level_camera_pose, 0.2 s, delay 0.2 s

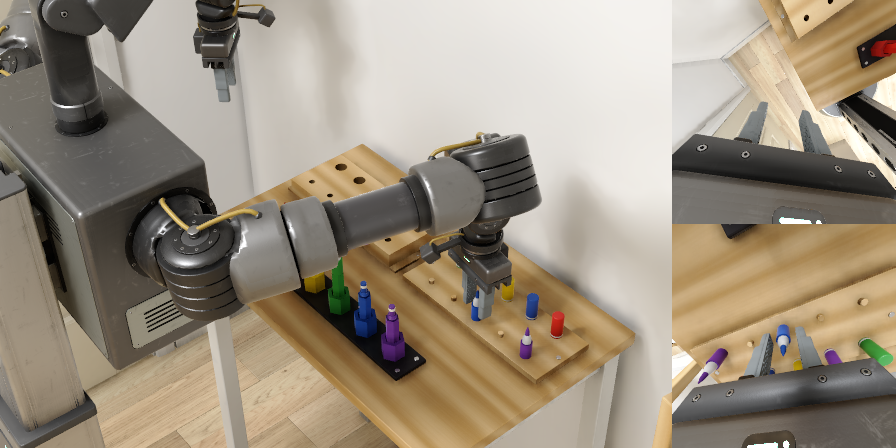R 172 1273 1330, 0 100 0, -48 0 88, 33. L -248 1085 1720, 1 100 0, -11 0 -99, 45. Base. Camera 1316, -3 64 77, 100 5 0
R543818582500600500452500588033 L438771680501600500489500401045 B500500500

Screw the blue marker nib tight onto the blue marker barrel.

R543820582500600500452500588011
